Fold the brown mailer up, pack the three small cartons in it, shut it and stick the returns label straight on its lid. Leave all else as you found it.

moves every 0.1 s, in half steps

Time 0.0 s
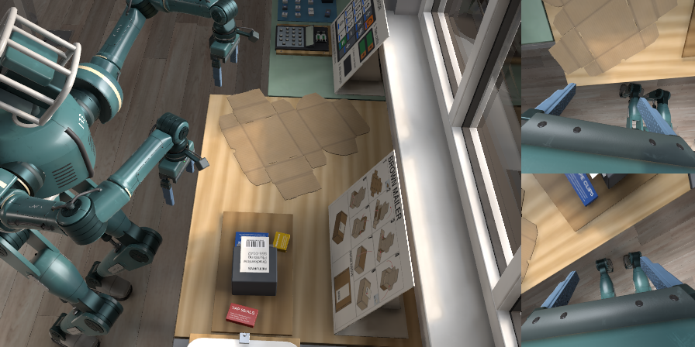C549 R457802495500600500464500407110e413758435 L484788596500600499464499407110e421751635

hold
B500501500
B500503501
B499507503
B498511504
B498514505
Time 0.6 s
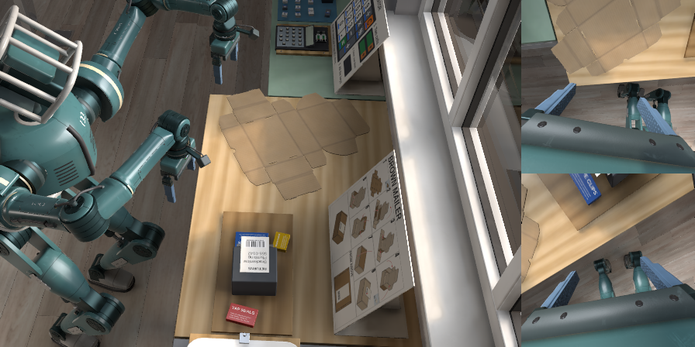C549 R458802498500600500464500407110e415758438 L484788600500600499465499406110e421751638

B498517507
B498520508
B497523509
B497525509
B497528511
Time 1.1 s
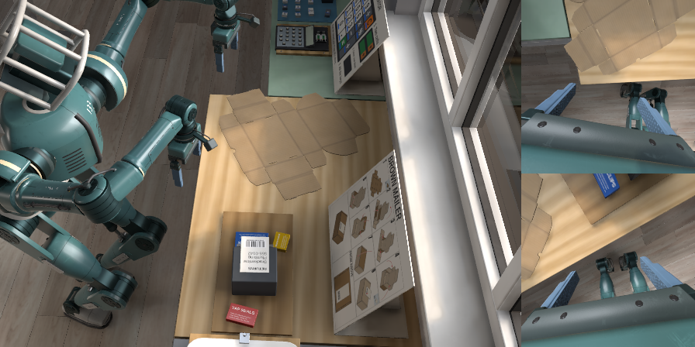C549 R461802510500600500467500406110e420758451 L484788613500600499467499405110e420751651

B496530512
B495532512
B495534513
B496536514
B496537514
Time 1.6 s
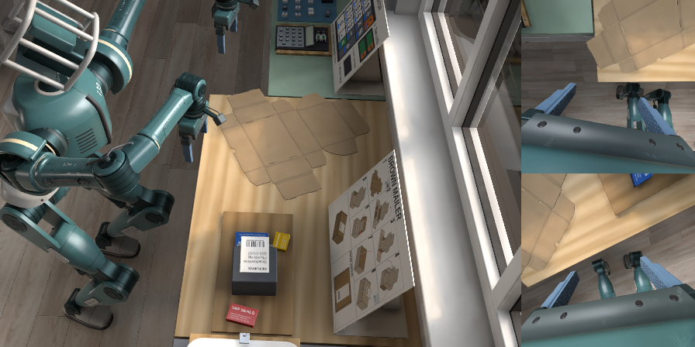C549 R466802535500600500472500404110e427758472 L483788639500600499472499404110e418751672

B495538514
B495538515
B495539515
B495539515
B495539515
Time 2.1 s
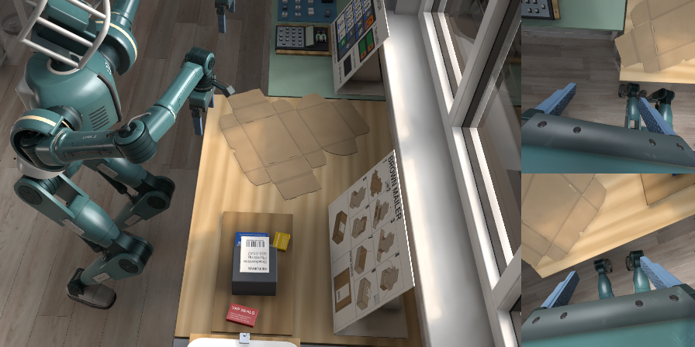C549 R470802562500600500477500403110e435758497 L482788666500600499478499402110e415751696

B495538515
B495537514
B495536514
B495535514
B495533513
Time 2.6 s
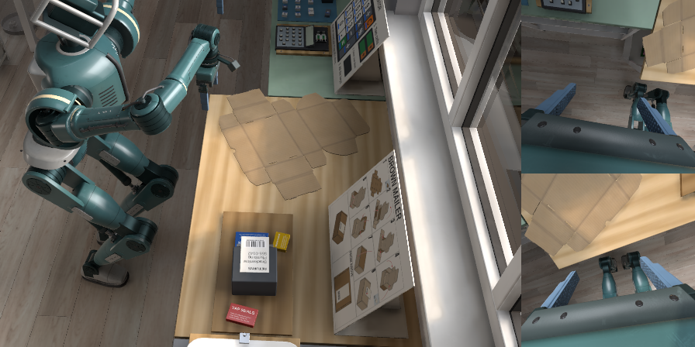C549 R472802588500600500482500402110e441758521 L478788693500600499483499401110e409751718

B496531512
B497529511
B497527510
B497524509
B497521508
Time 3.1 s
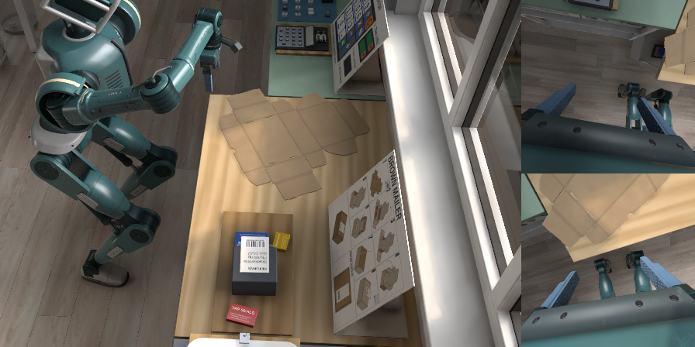C549 R473802608500600500487500401110e444758539 L475788713500600499487499401110e405751736

B498518507
B498515506
B498512505
B499509503
B500505502
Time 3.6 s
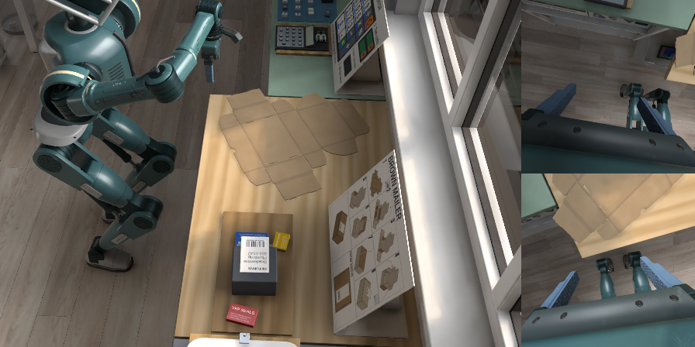C549 R473802617500600500489500401110e446758549 L472788723501600499489499401110e402751744

hold
hold
hold
hold
R504502498500500500494 L500504500500500500494
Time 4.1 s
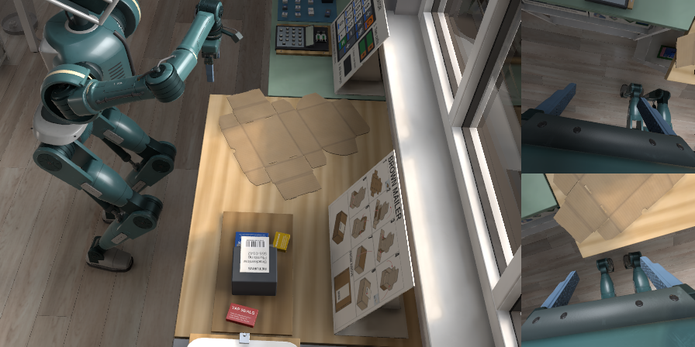C549 R473802618500600500489500401110e446758549 L472788723500600499490499401110e402751744

R515508487499498494500 L500526503501498496500
R534516473500498490484 L501556508502496491483
R551524461502496484500 L499588514503492487500
R562528449500496480489 L499604517502490484485
R555526454499496482500 L500594513502492484500
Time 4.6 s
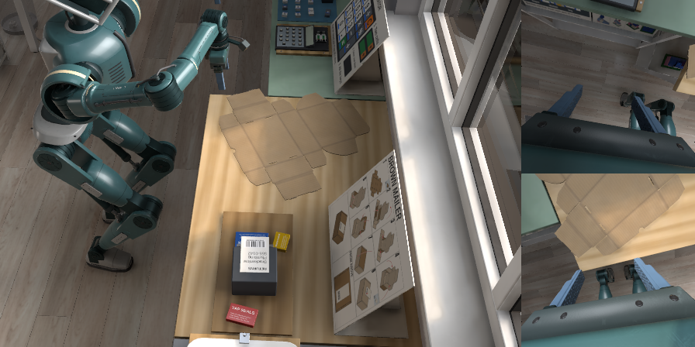C549 R483807609511599500491501400085e445761542 L472805726510600501495501400083e399768751

R545520464501496486500 L501574508503496487500e509662517
R540518468500498487500 L501564506503496490500e516662499
R545520464501498486490 L501576508501494488488e501642486
R555524454501496483500 L500596513503490487500e476624479
R564530446500496480488 L506604499503488482483e459590481
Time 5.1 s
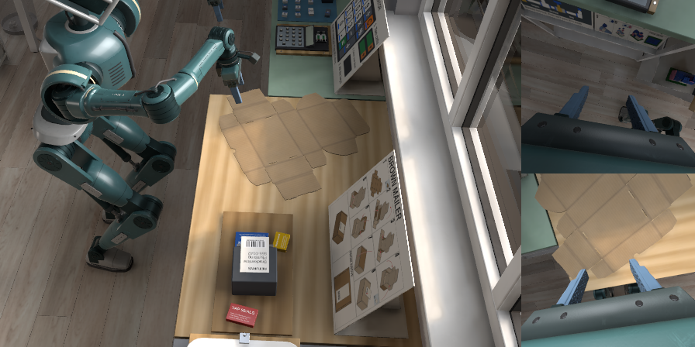C549 R496812598525597501495502400074e444765534 L473827728522597503501503400068e398808751

R570530443500496477500 L522592469506486476500e468554486
R568528444500494477488 L534566440505488474486
R565526449501496478500 L541530421504490478500
R559526452500496480489 L544504413502490481492e560490494
R558526451500496480500 L546494411502490481500e574522476
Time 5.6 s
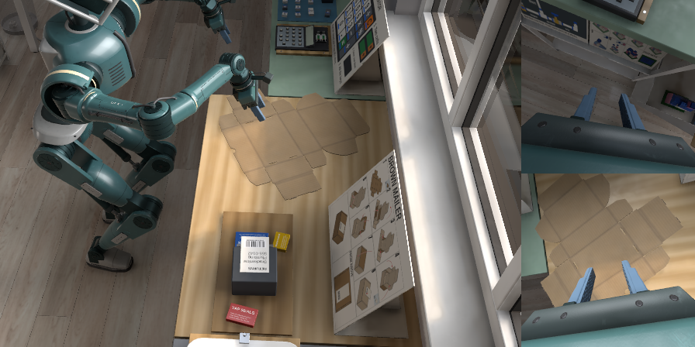C549 R514820584544590502500502400045e441772526 L482842712540591511514505401037e401814748

R559526452500496480489 L546494407502490481492
R563526450500496480500 L548492401502490481500
R567528446501496478488 L549492397502490481492
R568530444501496478500 L552492393503490480500
R568528444500496477488 L552492393503490480492
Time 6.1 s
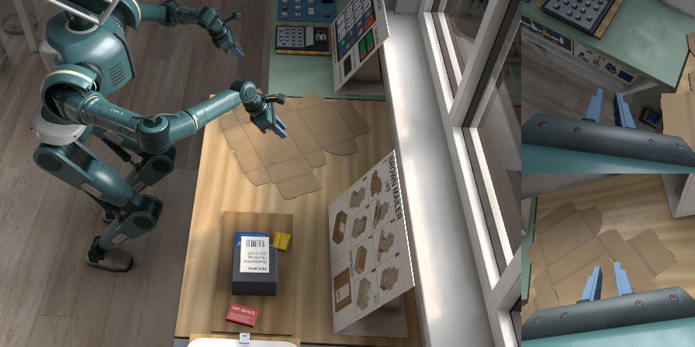C549 R531828569560580504504502400023e440780521 L495840685554582517524504403021e425829730

R568528444500494477500 L552492393503490480500
R568530444500494477493 L551492395503490480495
R569532447501496478500 L551492395503490480500
R569536453501496478495 L552494396503490480494
R564548466502496481500 L557512410503492480500
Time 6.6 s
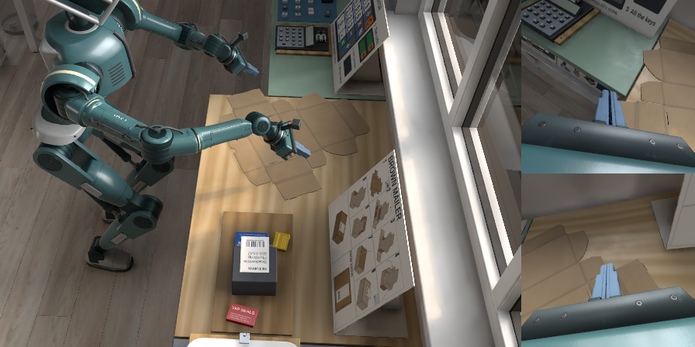C549 R548835555573568507509501400000e441789522 L507838659565572525534502406002e443834702

R558560484501498488500 L563536428503494482500
R547558501500500493500 L555552462501496488500e508504463
R534548508 L539554495
R518530509 L523540510
hold
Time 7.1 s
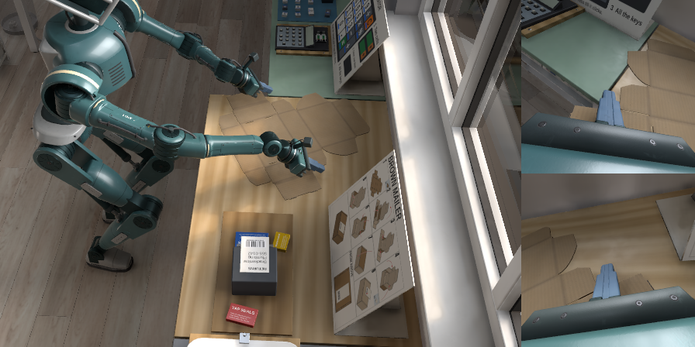C549 R561850553578562508511500401000e446800534 L521849647571564530538500408000e445835693

L502504504
hold
hold
hold
R497512508 L500516500
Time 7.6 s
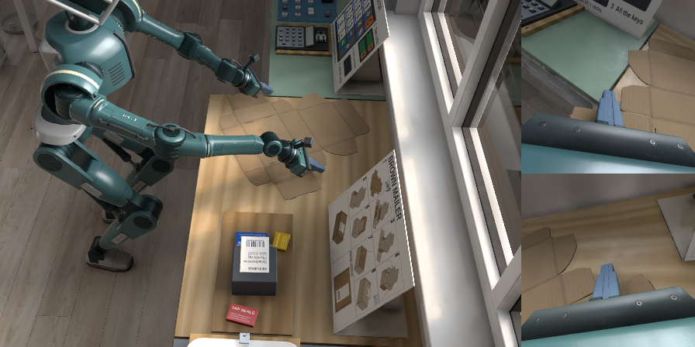C549 R561850553578562508510500401000e446800535 L521849647571564529538500408000e444836693

R493524515 L500528500
R492526514 L498528499
R490516503 L496518499
R476508499500502500500 L490510503500504500500
R455508503500504503500 L484508508500510503500
